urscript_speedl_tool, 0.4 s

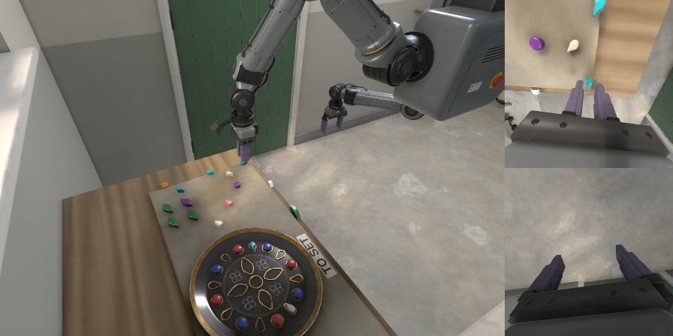R 420 833 1354, 0 100 0, -88 0 -47, 94. L -32 577 770, 0 100 0, -35 0 94, 23. Base. Camera 1410, 0 64 77, 100 1 0

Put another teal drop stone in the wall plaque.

speedl(in_tool([0.000, 0.000, 0.000, 0.00, 0.00, 0.00]), a=5) # right
rq_move(0) # right
speedl(in_tool([0.003, 0.001, 0.044, 0.00, 0.00, 0.00]), a=5) # left
rq_move(194) # left
set_base([0.000, 0.000, 0.000])
